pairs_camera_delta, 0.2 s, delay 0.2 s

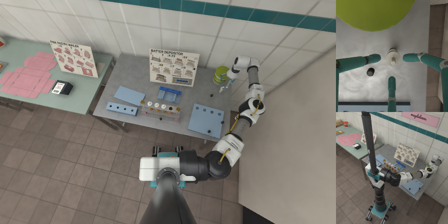R 491 -230 1145, 0 36 93, 68 68 -27, 48, tips 0 -31 199, 26 15 199, -26 15 199. Base. Head 0 69. Camera 1097, -1 -36 -93

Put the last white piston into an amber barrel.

position x=+0 y=+16 z=+35 thumb thumb_x=+0 thumb_y=+0 thumb_z=+0 index index_x=+0 index_y=+0 index_z=+0 middle middle_x=+0 middle_y=+0 middle_z=+0 | base forward=+0 left=+0 turn_left=+0.0
